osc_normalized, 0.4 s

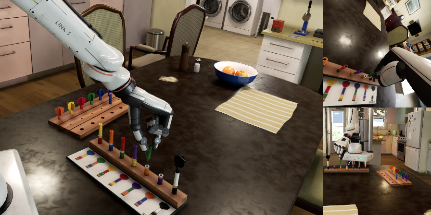R 522 19 140, 0 -26 -97, 100 0 0, 0, tips 21 52 177, 23 80 179, 9 64 90, -15 61 79, -31 60 72. Camera 102 -638 659, 50 74 -45, 85 -51 11

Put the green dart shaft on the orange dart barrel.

[-0.014, -0.002, -0.030, -0.028, -0.041, 0.007, 1.00, 0.000, 0.000, 0.000, 0.000, 0.000, 0.000, 0.000, 0.000, 0.000, 0.000, 0.000, 0.000, 0.000, 0.000, 0.000]
